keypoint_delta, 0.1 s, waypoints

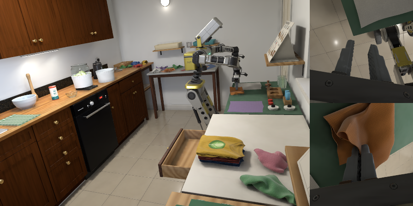R 692 668 2143, -19 85 -49, -31 -53 -79, 2. L 783 549 2453, -1 100 0, -78 0 -63, 24. Base. Camera 1501, -4 31 95, 99 14 0

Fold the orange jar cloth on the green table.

R515499494499499499501505505 L501500499500500501500500501 B500500500
